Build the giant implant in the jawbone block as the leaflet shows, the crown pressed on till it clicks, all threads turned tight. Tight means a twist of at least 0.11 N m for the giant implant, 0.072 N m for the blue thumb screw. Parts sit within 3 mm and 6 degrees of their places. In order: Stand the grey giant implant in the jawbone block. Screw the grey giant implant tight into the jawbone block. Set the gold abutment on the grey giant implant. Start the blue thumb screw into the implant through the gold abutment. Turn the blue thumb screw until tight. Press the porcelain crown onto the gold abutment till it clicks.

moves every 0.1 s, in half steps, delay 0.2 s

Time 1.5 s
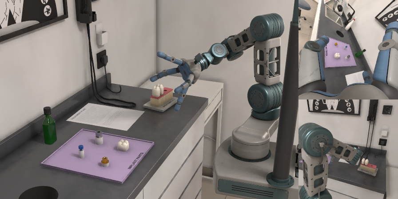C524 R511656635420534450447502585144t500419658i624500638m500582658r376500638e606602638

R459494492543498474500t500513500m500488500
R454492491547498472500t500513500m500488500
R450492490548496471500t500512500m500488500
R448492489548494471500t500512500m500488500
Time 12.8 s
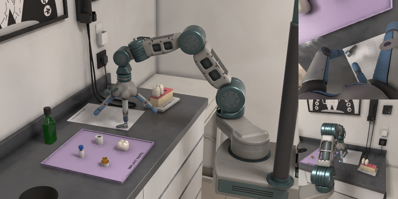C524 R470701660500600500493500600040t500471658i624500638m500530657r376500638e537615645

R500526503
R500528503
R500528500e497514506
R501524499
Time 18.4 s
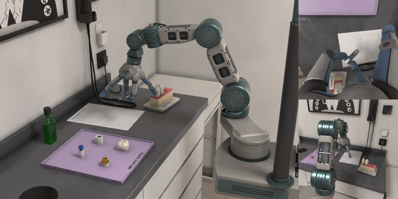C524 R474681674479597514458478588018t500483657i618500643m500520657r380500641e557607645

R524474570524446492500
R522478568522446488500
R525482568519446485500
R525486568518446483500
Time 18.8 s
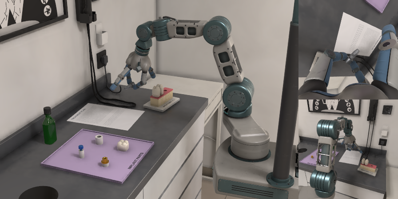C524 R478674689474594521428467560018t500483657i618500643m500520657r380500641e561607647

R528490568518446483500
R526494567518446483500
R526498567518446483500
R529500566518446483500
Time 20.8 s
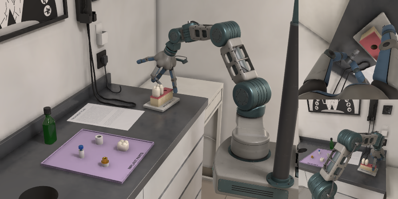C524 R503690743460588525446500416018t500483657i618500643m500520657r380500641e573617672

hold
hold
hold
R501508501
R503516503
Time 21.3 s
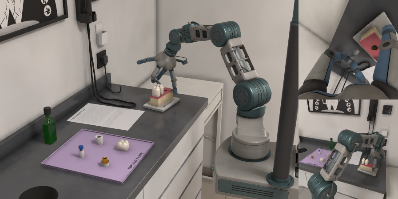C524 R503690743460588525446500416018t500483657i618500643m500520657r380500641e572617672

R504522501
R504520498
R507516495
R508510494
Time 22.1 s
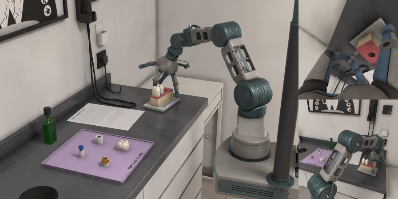C524 R505695742462589524446500416018t500483657i618500643m500520657r380500641e573617672

R505490497488500481500
R505490497488500478500
R507490495486500477500
R507492495485500475500
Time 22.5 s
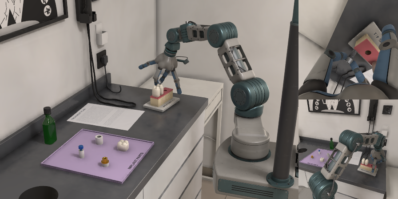C524 R507693741474595517446500416018t500483657i618500643m500520657r380500641e568619675

R505492497486500477500
R505494497486500477500
R507494495488500481500
R507494495489500482500
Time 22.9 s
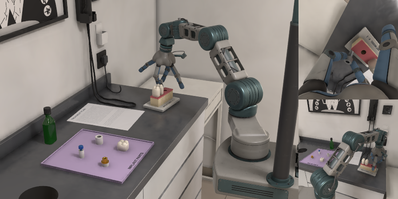C524 R509691740490599506446500416018t500483657i618500643m500520657r380500641e559624679

R508496494492500488500e478522510
R507498493494500492500
R507498495
R501498499500500497500
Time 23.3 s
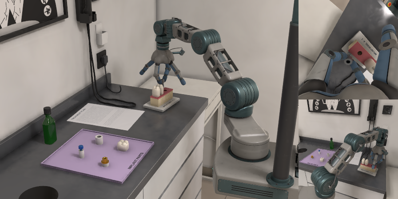C524 R511691739499600500446500416018t500483657i618500643m500520657r380500641e554628681

hold
hold
hold
R501500499
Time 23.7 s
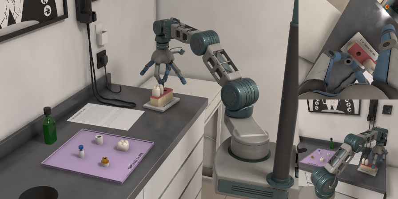C524 R511690739500600500446500416018t500483657i618500643m500520657r380500641e553628681

R503500497
R505500497
R505500497
hold
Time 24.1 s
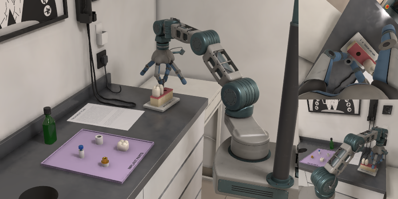C524 R511690738500600500446500416018t500483657i618500643m500520657r380500641e554628680

hold
hold
R499498501
R496494502
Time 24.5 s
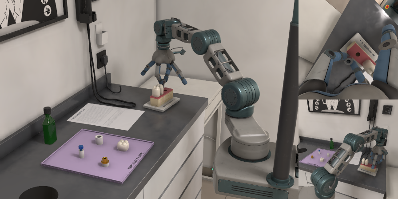C524 R512690738500600500446500416018t500483657i618500643m500520657r380500641e554627680

R495494503
R497494503
R499496501
hold
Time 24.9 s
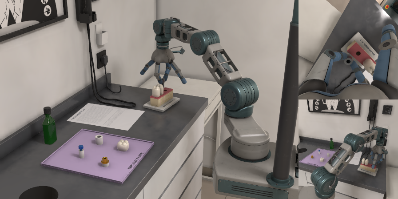C524 R511690739500600500446500416018t500483657i618500643m500520657r380500641e553628681

hold
hold
R499492499500504500500
R500484497500510500500
R501480496500522500500
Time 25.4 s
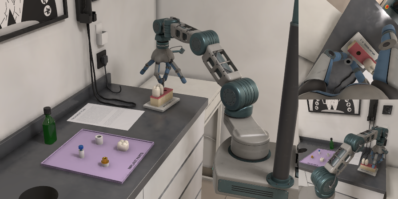C524 R511689739500600500446500416018t500483657i618500643m500520657r380500641e553628680

R504480493500532500500
R504482490500540500500e512486492
R505486486501544501500e515482489
R506488484501546501500e513480485
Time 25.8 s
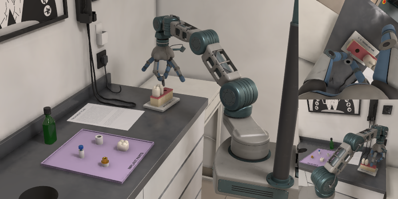C524 R511685738500600500432500427018t500483657i618500643m500520657r380500641e553626679

R506490481499546501500e513478485
R506490478499540501500e513474482
R509492478500532500500e515480481
R506496478500522500500e515484484
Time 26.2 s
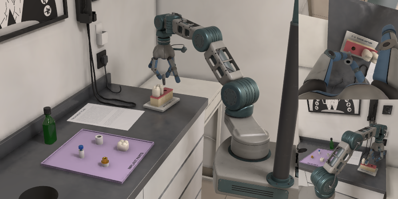C524 R512683734499600501412500453018t500483657i618500643m500520657r380500641e556621676

R506498481500512500500
R504500487
R501498493
hold
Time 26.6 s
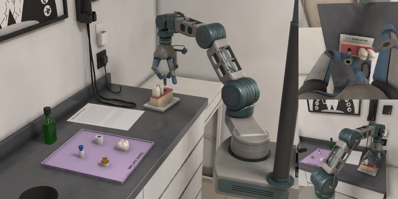C524 R514682730499600501406500466018t500483657i618500643m500520657r380500641e559618673

R501500499
hold
R500500500500502500500
hold
hold
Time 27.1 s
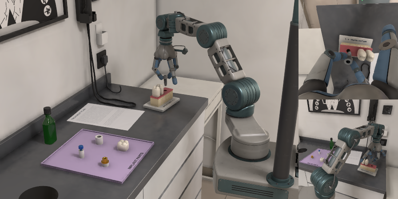C524 R514682730499600501406500466018t500483657i618500643m500520657r380500641e559618672

R500502497506500503500
R500506497512500505500
R503512497516500506500
R501516499517500508500
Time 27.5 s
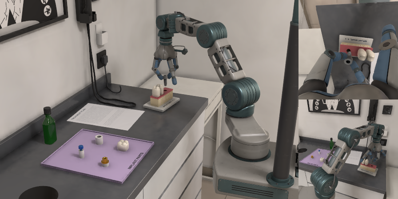C524 R514683729498600503406500467018t500483657i618500643m500520657r380500641e560616670

R501518499514500505500
R501516499509500502500
R500514500
R500510500
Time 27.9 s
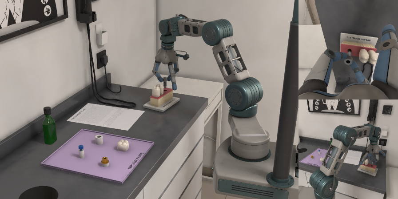C524 R514686729494599514406499467018t500483657i618500643m500520657r380500641e564613666

hold
hold
hold
R499502499501500501500
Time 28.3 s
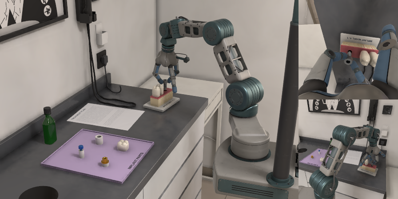C524 R514688730494599515406499467018t500483657i618500643m500520657r380500641e564613666

R499502499503500500500
R501504499503500500500
R500506500
R500508500
R500510500
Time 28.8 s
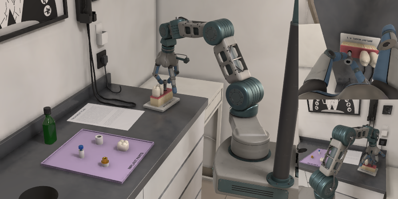C524 R514689729494598516406500467018t500483657i618500643m500520657r380500641e565613665

R500510500
R500510500
R500510500
R500510500
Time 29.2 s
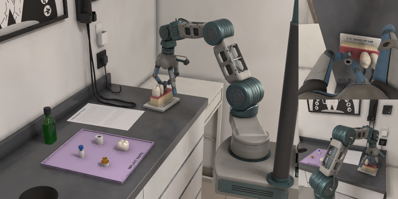C524 R514690729494598516406500467018t500483657i618500643m500520657r380500641e564613665

R500508500
R500508500
R500508500
R500506500
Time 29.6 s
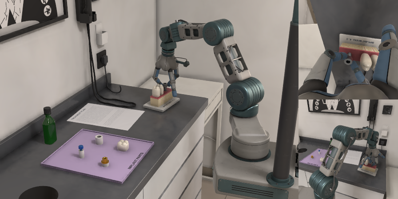C524 R514693729494598516406500467018t500483657i618500643m500520657r380500641e564614666

R500504500
R499504499
R499504499
R499504499
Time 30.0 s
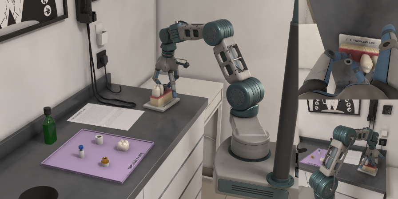C524 R514694730494598516406500467018t500483657i618500643m500520657r380500641e564614666

hold
R500504500
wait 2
Rt500503499i502500498m500494498r498500498
Rt500499500i499500500m500499500r501500500
Rt500498500i499500500m500502500r501500500
Rt500498500i499500501m500502500r501500501
hold
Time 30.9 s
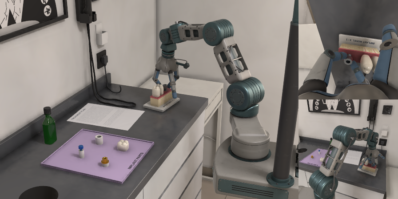C524 R514694729494598516406500467021t500481657i617500643m500520657r380500641e564614666

hold
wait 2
R500498500499500499500
R499498501494500497500
R497496500487500496500t500498500i503500498r498500499
